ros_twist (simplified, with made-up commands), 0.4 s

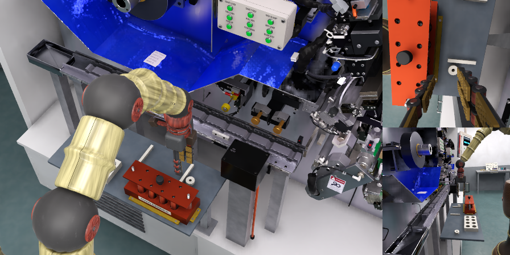R 555 252 126, 1 -2 -100, 91 42 0, 41. Base. Camera -29 -457 1428, 42 47 -78, 73 -68 -2

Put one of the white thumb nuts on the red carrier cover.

twist: {linear: {x: 0.054, y: -0.008, z: -0.159}, angular: {x: 0.02, y: 0.07, z: -1.06}}
gripper: {position: 0.041}
cmd_vel: {linear: {x: 0.000, y: 0.000}, angular: {z: 0.000}}
